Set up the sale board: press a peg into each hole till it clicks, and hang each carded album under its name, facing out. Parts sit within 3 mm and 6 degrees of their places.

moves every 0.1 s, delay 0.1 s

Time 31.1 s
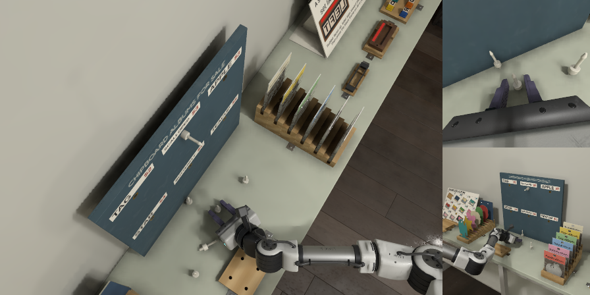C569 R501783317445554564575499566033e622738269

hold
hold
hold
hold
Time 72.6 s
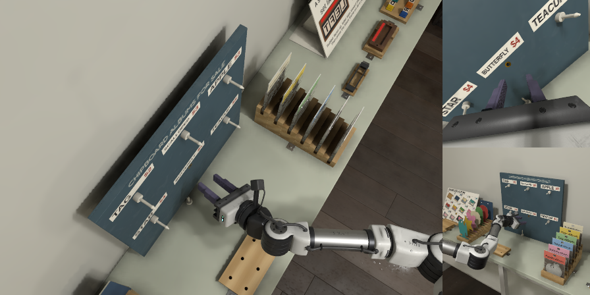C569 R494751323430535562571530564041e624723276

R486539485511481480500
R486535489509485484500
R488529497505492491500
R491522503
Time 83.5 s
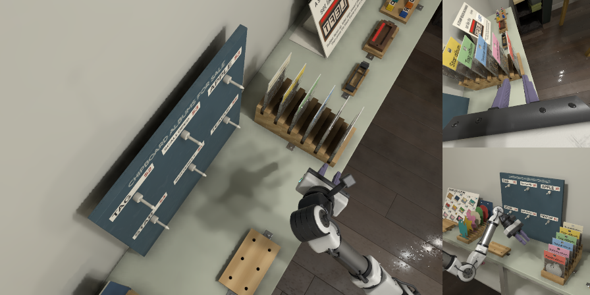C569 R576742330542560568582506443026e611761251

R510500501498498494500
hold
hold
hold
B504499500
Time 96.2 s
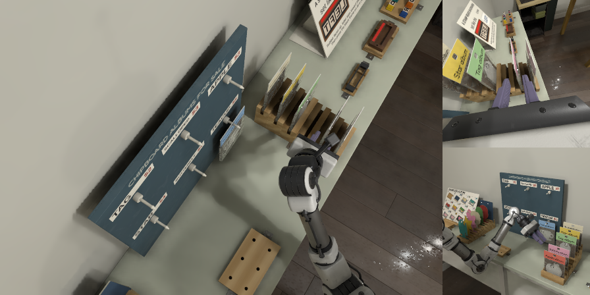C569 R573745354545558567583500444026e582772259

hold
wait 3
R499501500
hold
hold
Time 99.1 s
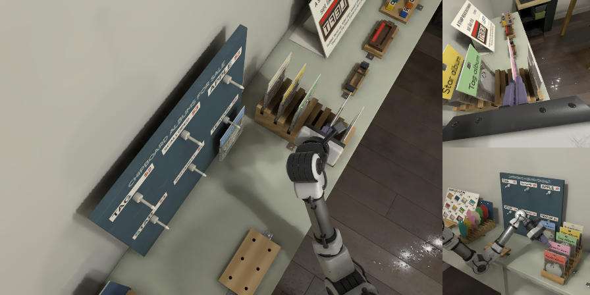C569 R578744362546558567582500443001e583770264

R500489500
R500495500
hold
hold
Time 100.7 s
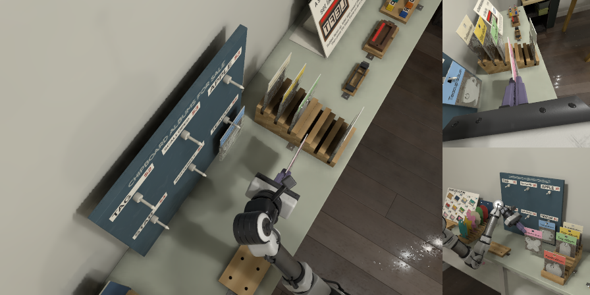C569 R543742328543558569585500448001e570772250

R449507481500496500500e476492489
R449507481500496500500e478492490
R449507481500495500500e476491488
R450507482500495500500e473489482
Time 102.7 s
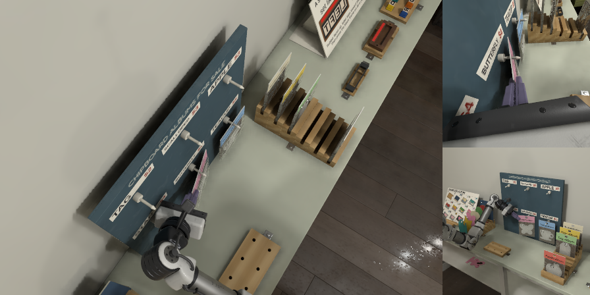C569 R488749319523558578596499472001e544759236

hold
hold
R500500500500500500514
R500500500500500500513
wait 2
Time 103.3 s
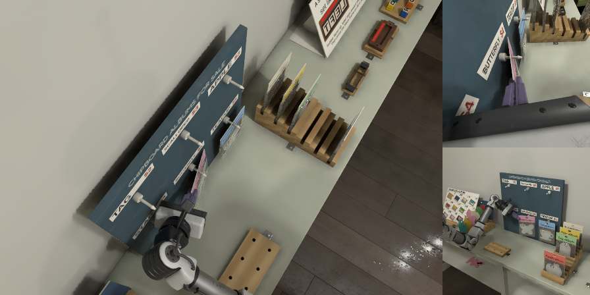C569 R488749319523558578596499472001e544760237

hold
hold
hold
R499500500501499502500
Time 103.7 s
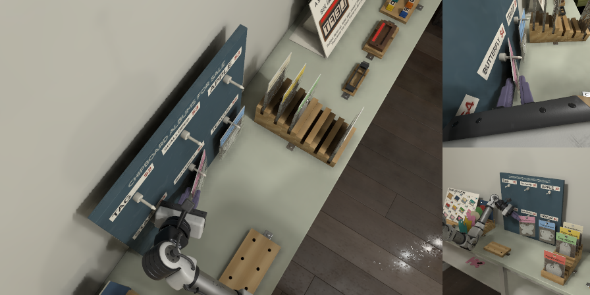C569 R488749319523558578596500472014e544760237

R498499500502498504500
R497499500502498505500
R496499501503497505500
R496499501503497506500
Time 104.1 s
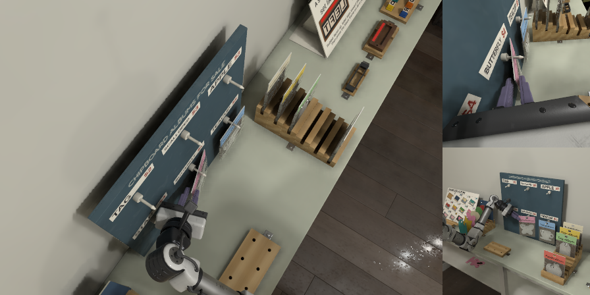C569 R487749319517557580597506475014e545761236

R496499500502497506500
R496499500502497506500
R496499501503497506500
R497500500503497505500
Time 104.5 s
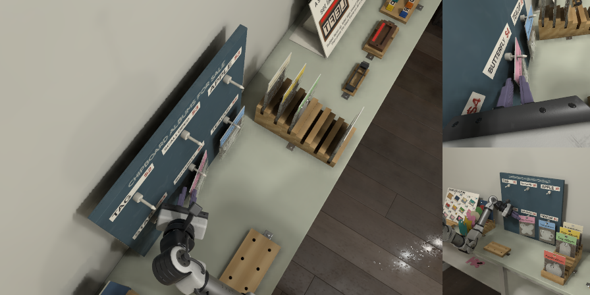C569 R485748320508555583597515480014e548763235

R497499500503497505500
R496499500503497506500
R496499500502497506500
R496499501502497505500
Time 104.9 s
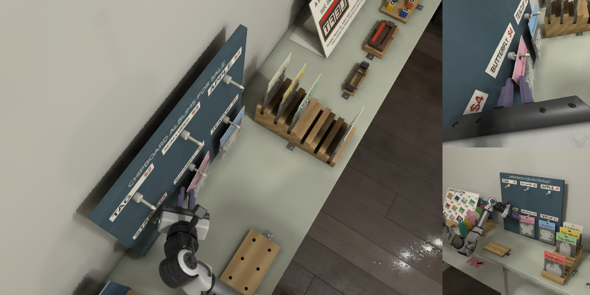C569 R483748320499552586596525486014e552766234

R497499501502498505500
R498500500502499503500
hold
hold
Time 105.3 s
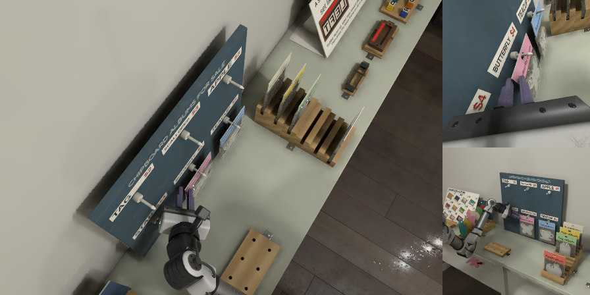C569 R482748320495549587595530488014e553767234

hold
R497495495
R493490489
R493488485
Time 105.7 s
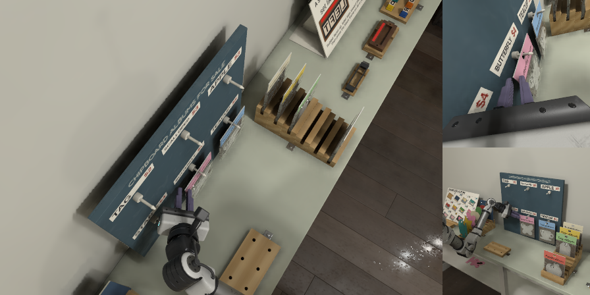C569 R481746318495549587595530488014e552766233

R498488483
R514488483499500500500
R531489486498501499505
R539491503496504498500
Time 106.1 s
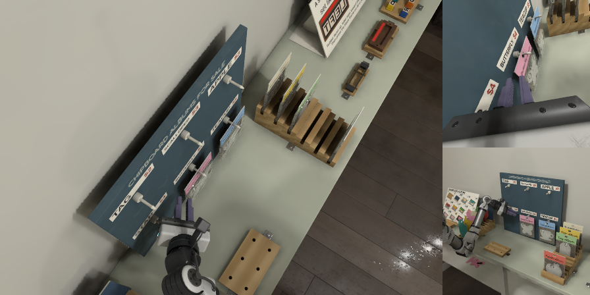C569 R484741311495550586595530488014e552767232

R540490523494506498503e499498507
R538491535493507497500
R536491537493507497500
R535491538493508497500
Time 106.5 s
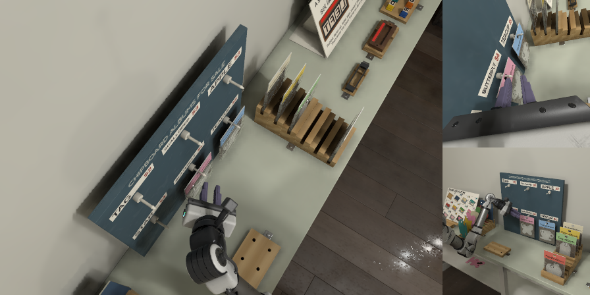C569 R501737321504558582594525478019e553767234

R534491538493508497500
R534491538493507496503
R534491538493507497505
R534491538493507497500e490480526
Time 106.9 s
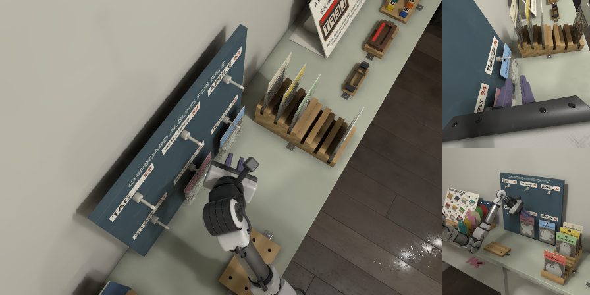C569 R518733340517567573592516464017e547759248

R534491538493507497507e491478527
R534490537493507497500e494477529
R534490537493507497500
R533491537493507497500
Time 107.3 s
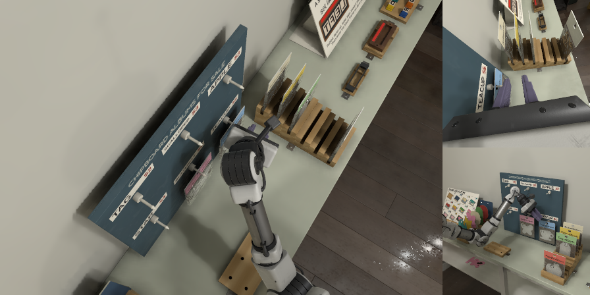C569 R533729356527573562588507453024e544749261

R531494537493507497500
R525501536495505498500
R518509533497504499505
R508514525498502499500
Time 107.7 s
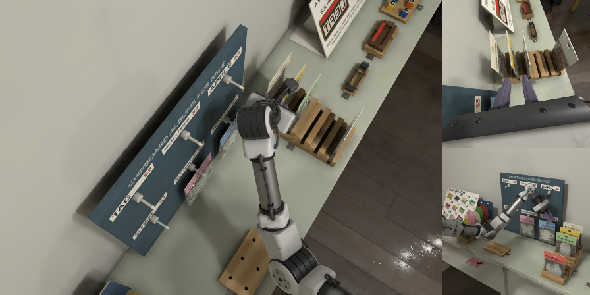C569 R544729372535577553583500445024e546739273

R501516517
R498510508
R499504502501500500497
hold
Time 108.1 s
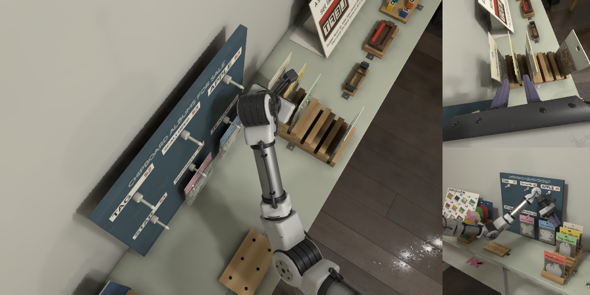C569 R544733376536577552583499444029e548739275

hold
hold
hold
hold
R502505503
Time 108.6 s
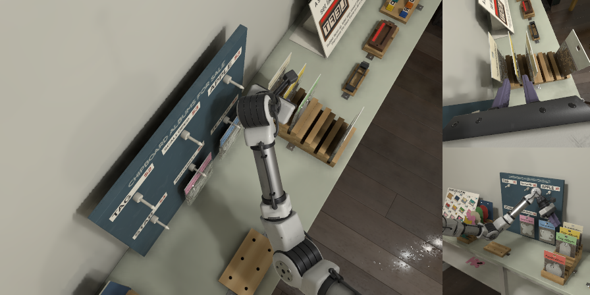C569 R544733376536577553583499444026e548739274

R504510506
R506513508499500501503
R507514509499500501497
R507514509e502502500
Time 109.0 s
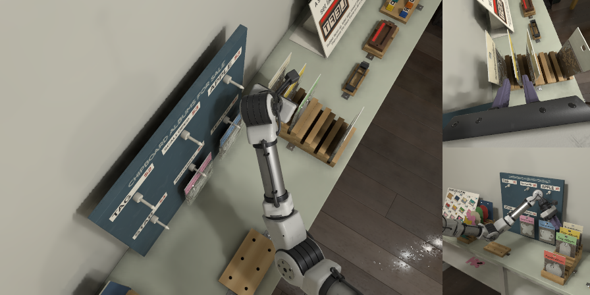C569 R546738379535578552583500444026e549740275

R505512507
R502506503
R501502501
hold
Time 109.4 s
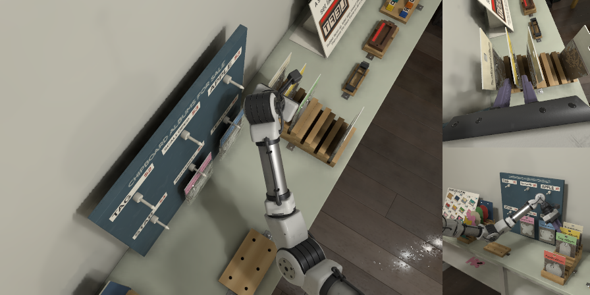C569 R548742381535578552583500444023e550741275

R500500500500501500477
hold
hold
hold
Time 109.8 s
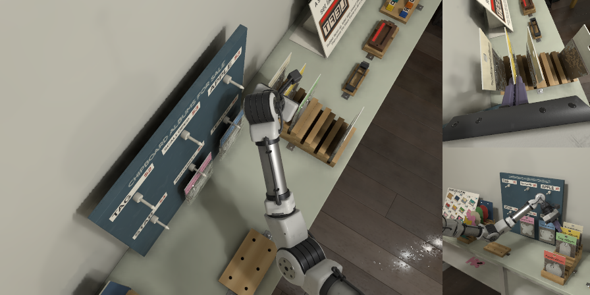C569 R548742381536578552583500444002e550740275

R500497500
R500491500
R500485500
R500480500
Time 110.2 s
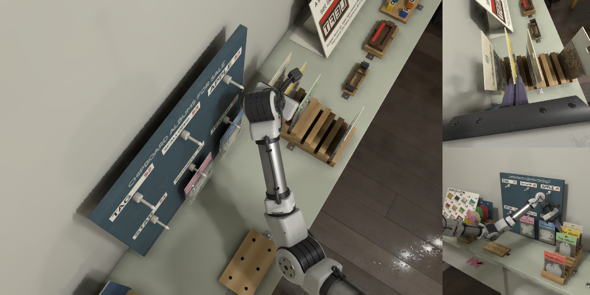C569 R548739381536578551583500444002e549740276

R500479500
R500483500
R500489500
R500495500
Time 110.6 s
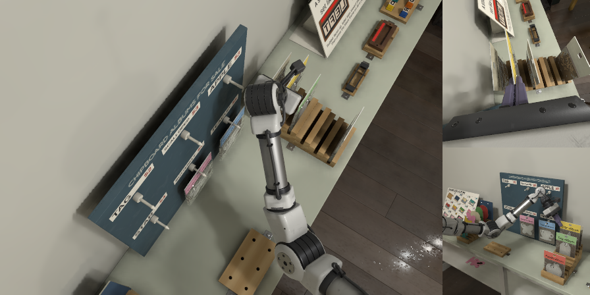C569 R548731381535578552583500444002e548735278

hold
hold
R495500492
R488500483
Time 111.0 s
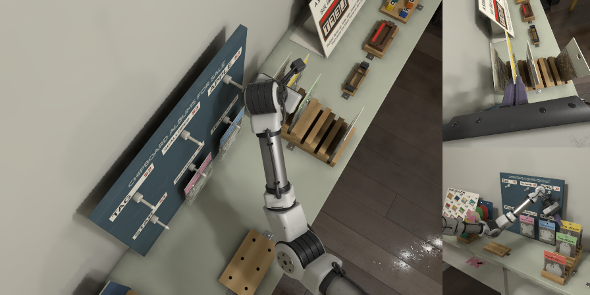C569 R547731380535578551583500444002e548735278

R480500472
R476500463
R473500459e487513474
R472500458500500500500
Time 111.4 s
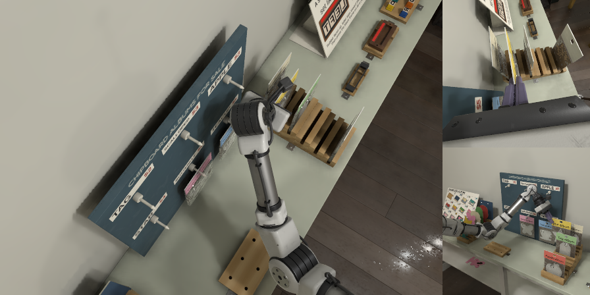C569 R537731365535578552583500444002e544741269

R471501457500499500500e486510470
R471503457e480506462
R471506457500498499500e477503456
R471508457500498499500e478501452
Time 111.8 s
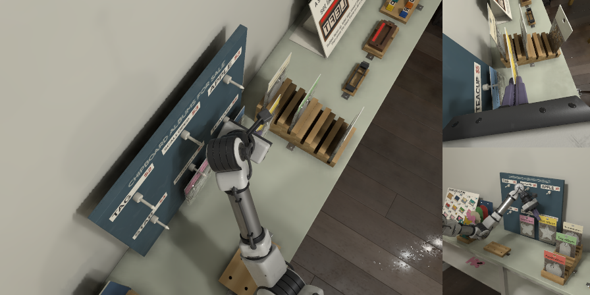C569 R525732347534578553584500446002e536744253

R471509457500498500500e480499451
R471510458499497500500e486500456
R471510458500497500500e491501459
R471510458500498500500e493500460
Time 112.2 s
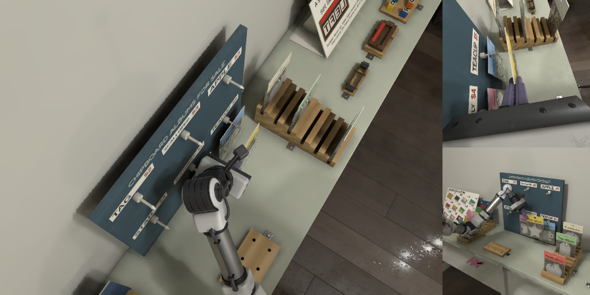C569 R512736328532578554586500449002e530744233

R470509458500497500500e493497459
R471509458500497500500e497498464
R471510457500497500500e499498466
R471511458499497499500e499496466
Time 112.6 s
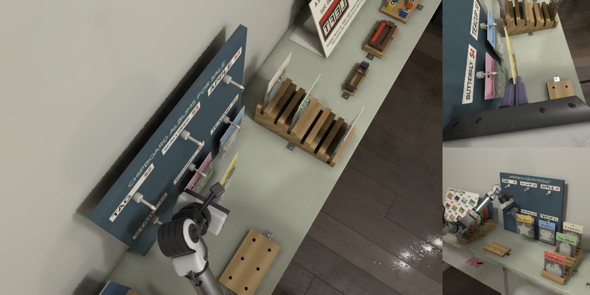C569 R501740312530577556588500452002e529744220

R471510458499497500500e501497471
R471509458500497500500e501496472
R471509458500497500500e501493470
R470510458500497500500e501493475
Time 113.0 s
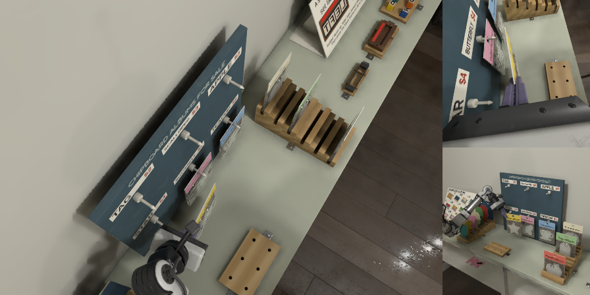C569 R487745291527578557590499457002e529742203

R470509464500498500500e500494484
R470508472500498500500e497492491
R474504488
R480501502
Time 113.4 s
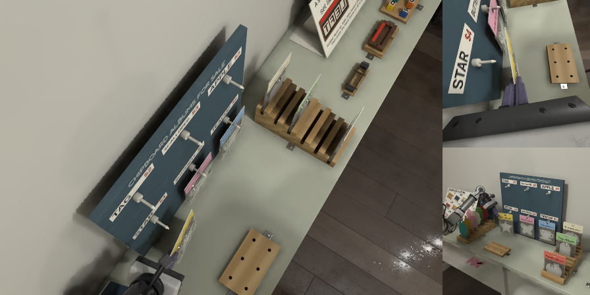C569 R474748279526577558591499460002e528738199

R489500507
hold
hold
hold
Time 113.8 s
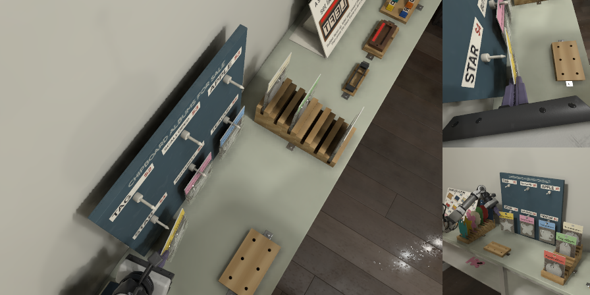C569 R471748281526577558591499460002e526736201

R497501503500498500500
R493502506499496500500
R492502507500495500500
R492501506500495500500
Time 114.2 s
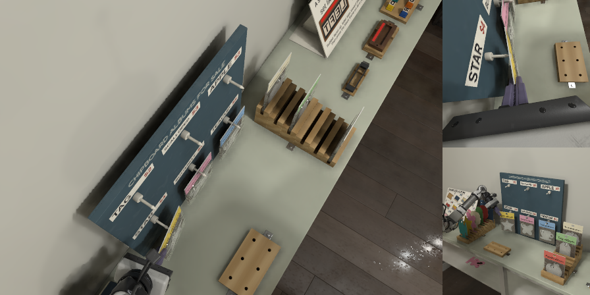C569 R469749283523578559593499464002e526736202

R493500505500494500500
R494500505500493500500
R495502504500494500500
R497502503
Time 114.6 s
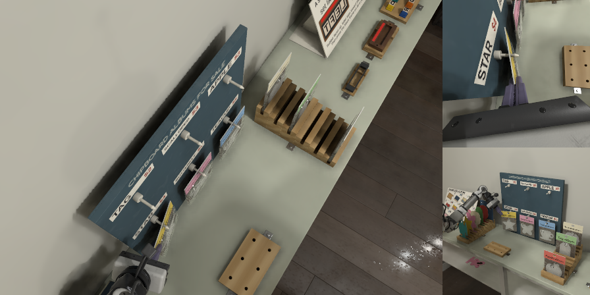C569 R466749285518578560596499473002e526737203

R499502502500499500500
hold
R500500500
hold
R500500500500500500515
R500500500500500500512
hold
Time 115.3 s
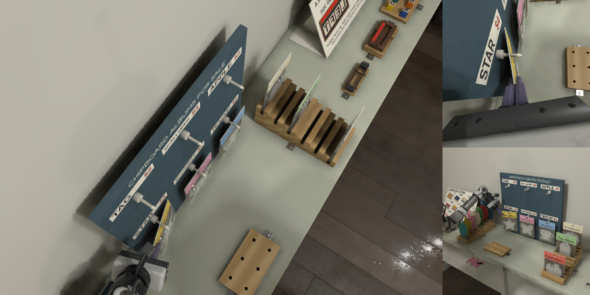C569 R466750286517578560596499474002e526737203

hold
hold
hold
hold
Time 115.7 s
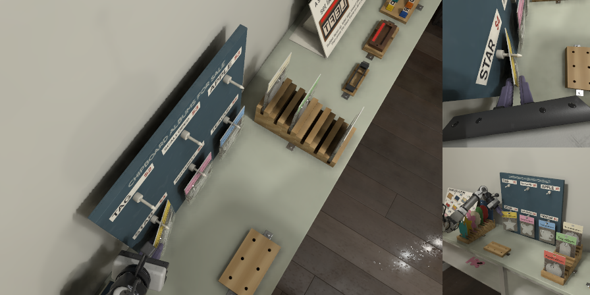C569 R466750286517578560596499474014e526737203

R499500500501500502500
R498499500502500504500
R497499500503500506500
R496499501503500506500
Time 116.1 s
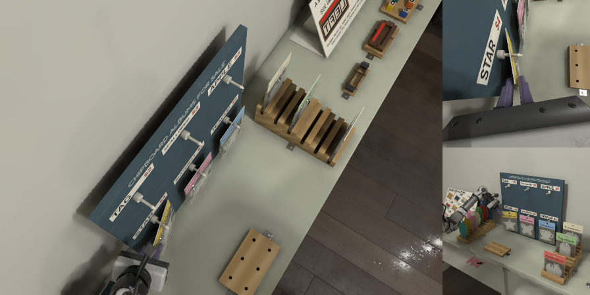C569 R465749286514577562596504474014e527738202

R496499501503500506500
R497499501503500506500
R497499500503500506500
R497498500502500506500
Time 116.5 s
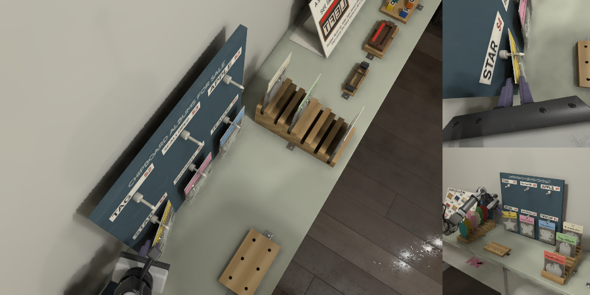C569 R464749286506575566595515474014e529741201

R496499500502500506500
R497499501503500506500
R497499501503500506500e505505495
R497499501503500506500
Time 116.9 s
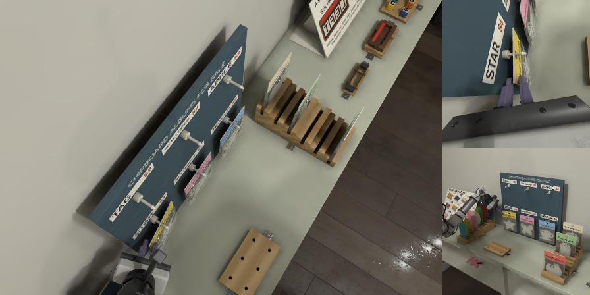C569 R462749286500573568594523475014e530743200

R497499501503500506500
R496499500503500506500
R497499500502500505500
R498499501502500505500
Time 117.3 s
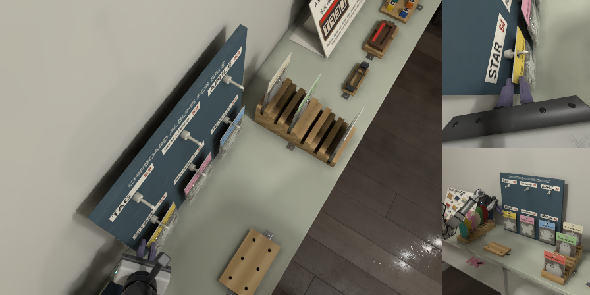C569 R461748287494570571591533476014e532745199

hold
R499500500
hold
hold
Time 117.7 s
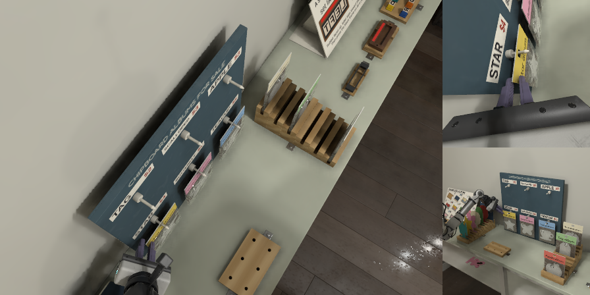C569 R460748287492568572590536476014e533746198

R500492500
R500484500
R501479500
R502479499
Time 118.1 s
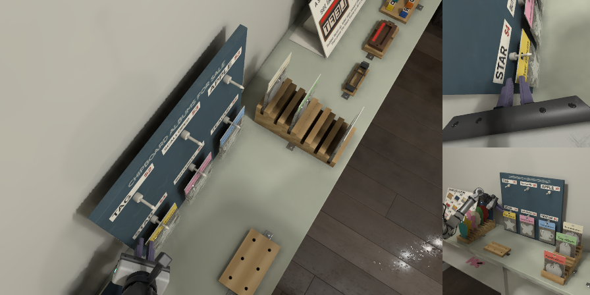C569 R460743287492568572590536476014e532745198

R507481495e498494493
R515483492500500500504e503499489
R529486495501500499500e508507490
R539490503501501497503
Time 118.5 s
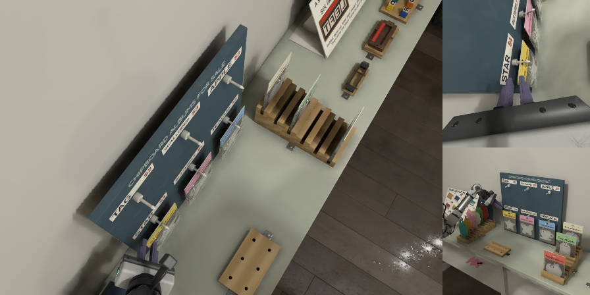C569 R467735285492568573590536477018e533744195

R539494520502502496500
R535496535502503495500
R533497542502503494500e496503518
R532496543503503494504e496501518
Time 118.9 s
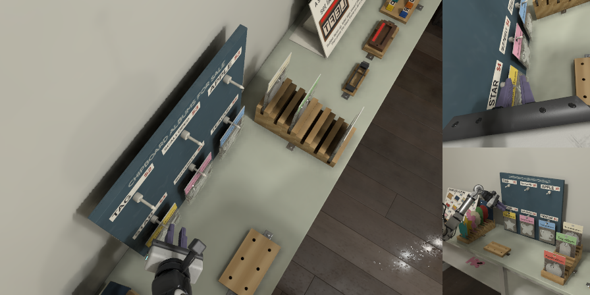C569 R482733295498567574592531475017e534747198

R532496543503503494500e496501520
R532497543503503494506e496501522
R531497543503503494500
R531496543502503494504
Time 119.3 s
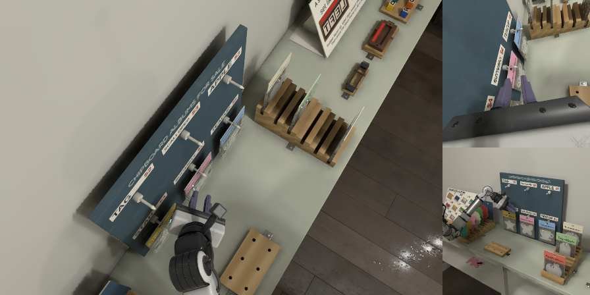C569 R495731314507564577593524472023e532748206

R531496543502503495500
R531496542503503495500e498498524
R532496542503502494500e498498524
R532496542503502494504e499498526
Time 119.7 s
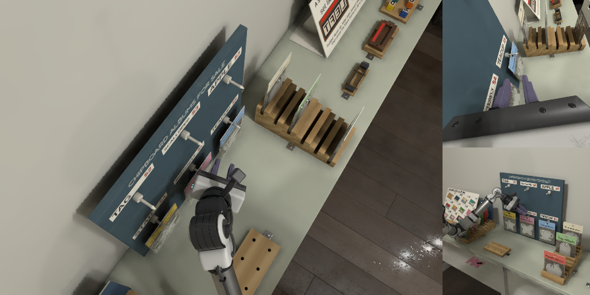C569 R511729335516560578594516468025e530747220

R532497543503503495500e500498528
R531496542503503495500e501496529
R531496542503502494500e501496529
R530496542503502494504
